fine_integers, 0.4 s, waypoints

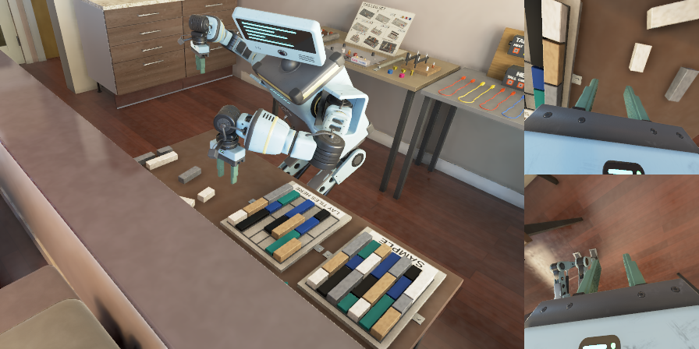R 364 -437 166, 0 0 -100, 0 -100 0, 41. L 561 311 88, 0 0 -100, 38 -93 0, 47. Base. Camera 996 1269 842, -42 -70 -58, -88 47 6
36420,-43659,16607,-31370,-8,-56,4068,56143,31147,8821,-30812,-6007,13,4672,0,0,0

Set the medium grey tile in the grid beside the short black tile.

36417,-43664,16571,-31361,-9,-55,4068,62289,16408,7962,-30659,-6901,-1,4672,0,-3,-1
